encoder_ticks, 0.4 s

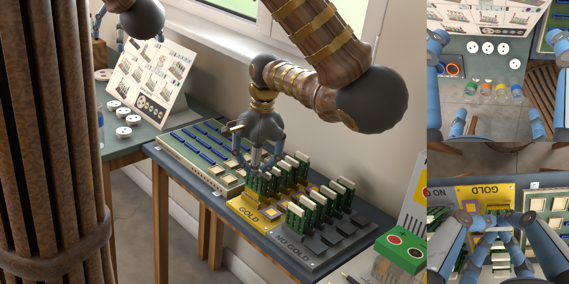R joints 82 50 -131 115 36 -79 30, 417 -256 102, 0 0 -100, 92 40 0, 9, tips 0 -15 177, 12 -3 176, -2 14 177, -14 3 176. L joints -47 43 84 111 -44 -107 67, 597 346 297, 3 2 -100, 49 -87 0, 195, tips 0 110 179, 110 0 179, 0 -110 179, -110 0 179. Torso joints 592. Base. Camera -545 -709 791, 74 45 -50, 55 -84 5
2986,2620,562,3360,2460,1144,2387,9,0,-15,177,12,-3,176,-2,14,177,-14,3,176,1509,2532,3001,3306,1544,828,2810,195,0,110,179,110,0,179,0,-110,179,-110,0,179,592,0,0,2048

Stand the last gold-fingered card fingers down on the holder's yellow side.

2981,2617,556,3351,2450,1147,2387,0,-1,10,159,-17,18,152,5,-22,148,19,-18,148,1509,2532,3001,3305,1544,828,2810,195,0,110,179,110,0,179,0,-110,179,-110,0,179,592,0,0,2048
